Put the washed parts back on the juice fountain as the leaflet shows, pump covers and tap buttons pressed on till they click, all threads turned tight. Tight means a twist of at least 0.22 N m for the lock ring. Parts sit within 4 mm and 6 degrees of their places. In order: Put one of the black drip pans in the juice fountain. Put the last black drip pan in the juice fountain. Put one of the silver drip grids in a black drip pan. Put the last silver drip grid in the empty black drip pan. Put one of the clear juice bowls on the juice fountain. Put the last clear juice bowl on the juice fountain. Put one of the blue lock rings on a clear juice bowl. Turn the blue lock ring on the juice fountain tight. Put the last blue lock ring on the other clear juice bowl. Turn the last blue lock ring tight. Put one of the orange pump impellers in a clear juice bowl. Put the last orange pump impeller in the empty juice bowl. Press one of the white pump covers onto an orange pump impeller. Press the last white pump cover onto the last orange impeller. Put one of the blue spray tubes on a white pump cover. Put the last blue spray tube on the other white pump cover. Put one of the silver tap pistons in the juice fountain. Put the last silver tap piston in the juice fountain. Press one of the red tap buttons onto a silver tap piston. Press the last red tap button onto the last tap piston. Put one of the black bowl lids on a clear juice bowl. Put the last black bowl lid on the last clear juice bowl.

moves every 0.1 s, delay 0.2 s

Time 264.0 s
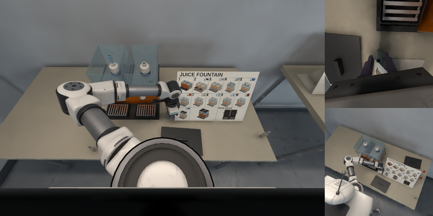C558 R510670344499600500474500597031e432582310 E500558

R500500500500500500492
hold
R500500500500500500492
R500500500500500500492
R500500500500500500494
hold
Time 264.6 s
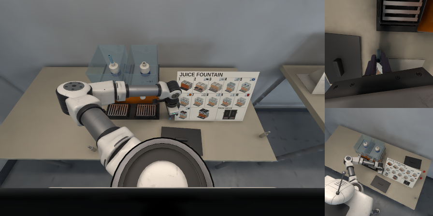C558 R510670344499600500474500597015e432582310 E500558

R500500500500500500494
hold
hold
R500500500500500500494
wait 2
R500489500
R500478500
R500470500
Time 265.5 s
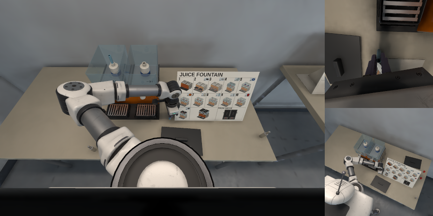C558 R510670344499600500474500597013e432582310 E500558

R500468500
R500472500
R500479500
R500489500
R500497500
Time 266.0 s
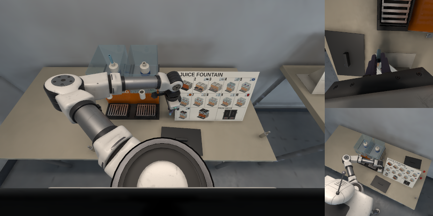C558 R510655344499600500474500597013e431573309 E500558

hold
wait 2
R500486500
R500470500
R500456500
R500449500
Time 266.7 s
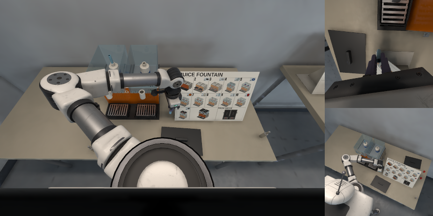C558 R510650344499600500474500597013e430570308 E500558

R500446500e498476493
R500445500
R500445501
R499446502499501500500
R496447506499503500500
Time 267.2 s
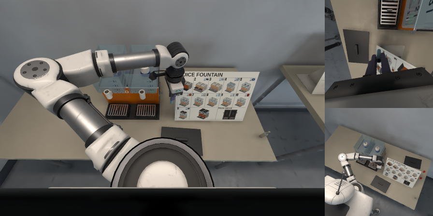C558 R510623344500600500474500597013e429557305 E500558

R492448512500506500500
R487452520500511500500
R482458528500514500500
R477466535500516500500
R474475540500518501500
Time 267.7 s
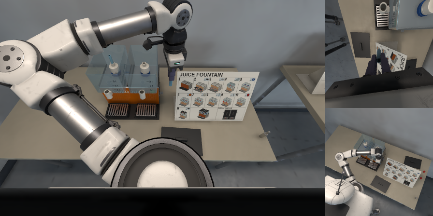C558 R507594349500600500484500599013e431545302 E500558

R471486543500518501500
R469495545500517500500
R469499546500517500500
R469502546500517501500e512496511
R470505545501517501500e514494512
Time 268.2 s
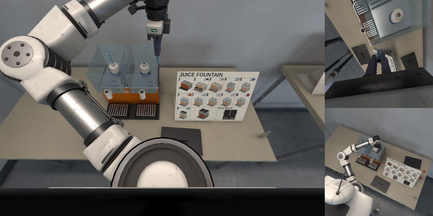C558 R492582370500600499516501599013e434546306 E500558

R471508543501516501500
R476517536501513501500
R483525527501509500500
R489531517501506500500
R493532510
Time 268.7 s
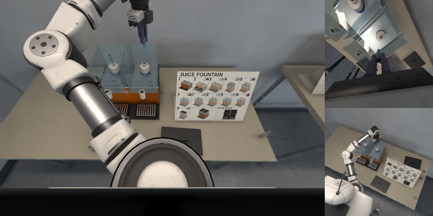C558 R477586393500600499545501589013e441548314 E500558

R497530505
R499526501500501500500
R500515500
R500505500
hold
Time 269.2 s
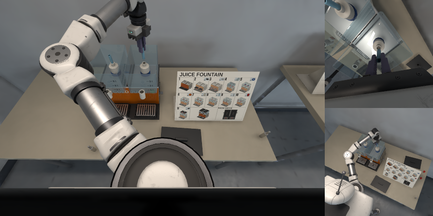C558 R473602398500600499550501587013e440556316 E500558

hold
R499507500
R498514499
R499514499
R500510499
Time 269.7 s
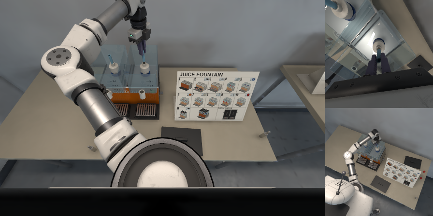C558 R473605398500600499550501586013e439557316 E500558

R500511500
R500514500
R500510500501500501500
hold
R499502500500500500500
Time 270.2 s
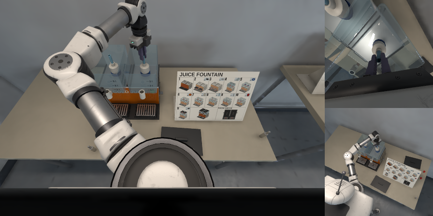C558 R473612398500600500550501586013e438561315 E500558

hold
hold
R500501500
R500500500500500501515
hold
hold
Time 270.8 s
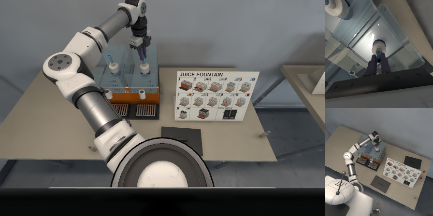C558 R473612398499600500550500587013e438561315 E500558

hold
hold
hold
hold
hold
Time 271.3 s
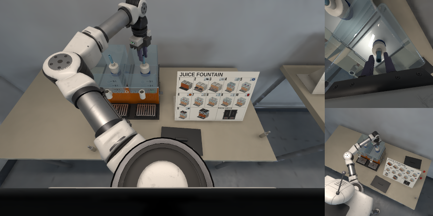C558 R473612397499600500550501587028e438561315 E500558

hold
hold
R500485500
R501471500
R508462496500501500500
R518461491500503500500
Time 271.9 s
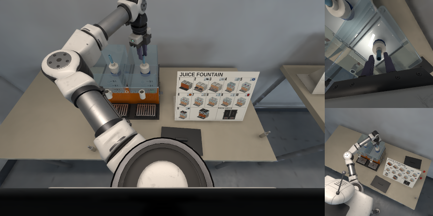C558 R473607397499600500550501587028e438559315 E500558

R532474485500506500500
R544490479499507500500
R549499476499508500500
R549501476500508499500
R548501476500508499500
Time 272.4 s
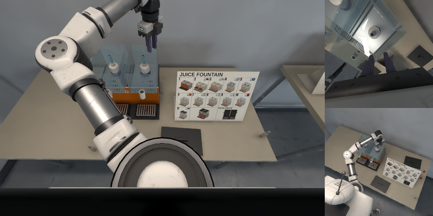C558 R489594390499600500558501582028e441551315 E500558

R548502476500508500500
R549505476500508500500
R548508477500508499500
R548510477499509499500
R548512477499509500500
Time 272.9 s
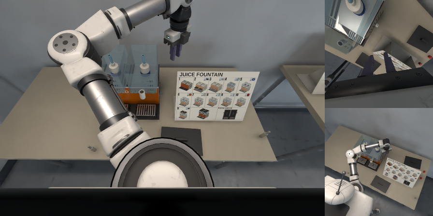C558 R516596377499600501570500572028e446550320 E500558

R547515477500508500500
R545517477500508500500
R545520478500508499500
R545521478500508499500
R544522478500508500500
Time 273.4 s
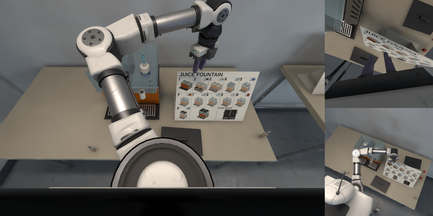C558 R541603364499600500580501560028e458552328 E500558

R544523478500508500500
R544523478500508499500
R544523478500508499500
R544523479500508500500
R544522479500508500500
